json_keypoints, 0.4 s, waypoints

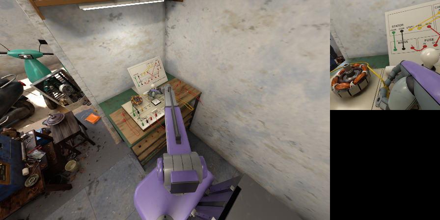R 713 -290 924, 13 73 -67, 99 -17 0, 0, tips 21 37 104, 19 55 102, 7 32 70, -8 29 64, -17 31 57. Base. Head -42 50. Camera 12 118 1673, 48 -43 -76, -67 -74 0
{"arm": {"points": [697.7, -378.1, 1004.3, 703.2, -288.4, 924.1, 722.9, -291.8, 924.2], "thumb": [21.0, 37.2, 104.4], "index": [19.5, 55.5, 102.2], "middle": [6.8, 32.4, 69.5], "ring": [-8.0, 28.8, 64.1], "little": [-17.3, 30.7, 56.5]}, "base": [0.0, 0.0, 0.000], "head": [-0.734, 0.866]}

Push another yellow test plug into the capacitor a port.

{"arm": {"points": [697.2, -377.3, 1002.4, 702.2, -287.6, 922.2, 721.9, -291.0, 922.2], "thumb": [19.7, 55.4, 90.5], "index": [22.2, 41.6, 92.7], "middle": [6.8, 32.6, 69.6], "ring": [-8.4, 28.3, 63.5], "little": [-16.8, 31.2, 57.8]}, "base": [-0.1, 0.1, 0.000]}
